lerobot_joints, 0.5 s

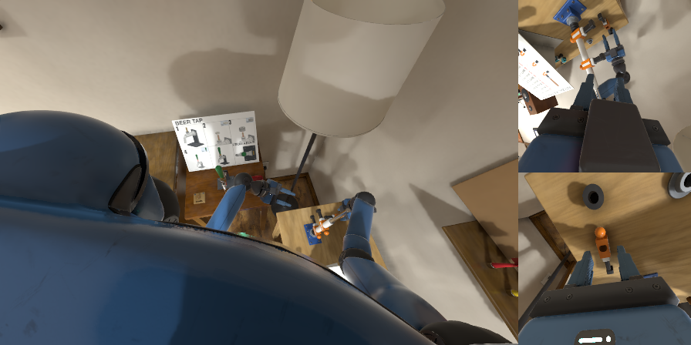R joints 9 16 58 1 -75 -125, 508 -278 69, 0 1 -100, -90 -44 0, 45. L joints -3 -17 113 57 -77 74, 386 16 284, 24 -84 -49, 89 -2 46, 39. Torso joints 788. Base. Camera 91 27 996, 44 20 -87, 41 -91 0
{"right_j1.pos": 8.6, "right_j2.pos": 16.3, "right_j3.pos": 58.0, "right_j4.pos": 0.6, "right_j5.pos": -74.5, "right_j6.pos": -124.8, "right_grip.pos": 47, "left_j1.pos": -3.1, "left_j2.pos": -16.6, "left_j3.pos": 113.4, "left_j4.pos": 57.5, "left_j5.pos": -76.8, "left_j6.pos": 73.5, "left_grip.pos": 42, "t1.pos": 787.7, "forward.pos": 0.0, "left.pos": 0.0, "turn_left.pos": 0.0}

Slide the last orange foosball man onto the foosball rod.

{"right_j1.pos": 8.2, "right_j2.pos": 17.2, "right_j3.pos": 54.9, "right_j4.pos": 0.2, "right_j5.pos": -72.2, "right_j6.pos": -125.0, "right_grip.pos": 47, "left_j1.pos": 4.8, "left_j2.pos": -17.1, "left_j3.pos": 111.0, "left_j4.pos": 62.1, "left_j5.pos": -78.9, "left_j6.pos": 59.4, "left_grip.pos": 42, "t1.pos": 787.8, "forward.pos": 0.1, "left.pos": 0.0, "turn_left.pos": 0.0}
